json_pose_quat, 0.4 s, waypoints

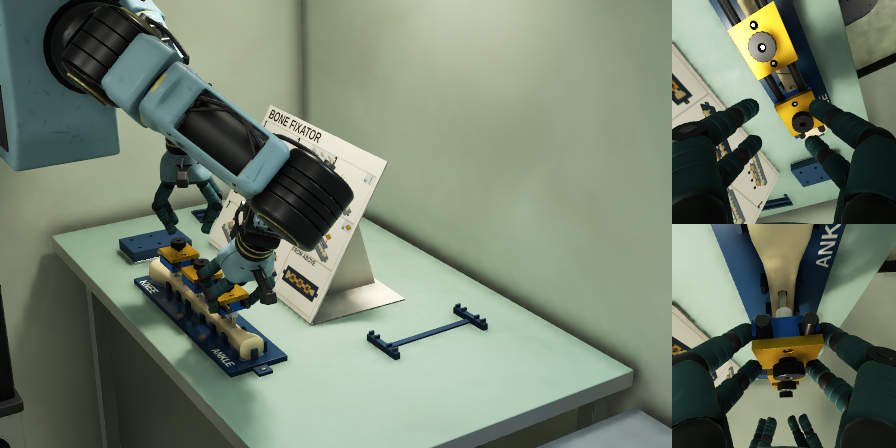R 301 -26 90, -4 59 -81, -100 -1 5, 48, tips 19 -31 131, 19 34 131, -19 28 130, -19 -29 130. L 306 134 157, 3 7 -100, -89 46 0, 41, tips 19 28 131, 19 -28 131, -19 -28 131, -19 28 131. Base. Camera -315 -1367 795, 48 79 -37, 85 -52 0
{"right": {"position": [0.301, -0.026, 0.090], "rotation": [0.201, -0.669, 0.675, 0.237], "gripper": 0.048, "thumb": [0.019, -0.031, 0.131], "index": [0.019, 0.034, 0.131], "middle": [-0.019, 0.028, 0.130], "ring": [-0.019, -0.029, 0.130]}, "left": {"position": [0.306, 0.134, 0.157], "rotation": [0.032, -0.517, 0.855, 0.020], "gripper": 0.041, "thumb": [0.019, 0.028, 0.131], "index": [0.019, -0.028, 0.131], "middle": [-0.019, -0.028, 0.131], "ring": [-0.019, 0.028, 0.131]}, "base": [0.000, 0.000, 0.000]}

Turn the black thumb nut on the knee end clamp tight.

{"right": {"position": [0.301, -0.026, 0.089], "rotation": [0.201, -0.669, 0.676, 0.236], "gripper": 0.034, "thumb": [0.019, -0.028, 0.131], "index": [0.019, 0.026, 0.130], "ring": [-0.019, -0.027, 0.130]}, "left": {"position": [0.297, 0.184, 0.146], "rotation": [0.028, -0.697, 0.716, 0.032], "gripper": 0.040, "middle": [-0.019, -0.028, 0.130], "ring": [-0.019, 0.027, 0.131]}}
